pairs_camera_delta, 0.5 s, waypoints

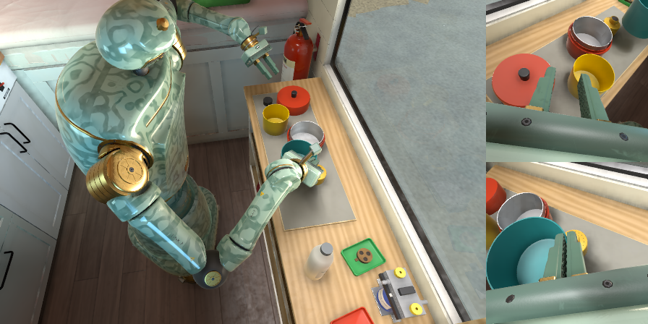R 217 0 889, 57 -18 80, 74 54 -41, 3. L 111 -338 1108, 62 78 8, -70 60 -40, 30. Base. Camera 901, -3 -57 -82

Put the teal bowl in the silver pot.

R: position x=+63 y=-143 z=+79 rotation rx=-0.2 ry=-8.7 rz=-12.1 grip=-3 | L: position x=+0 y=+0 z=+0 | base forward=+0 left=+0 turn_left=+0.0
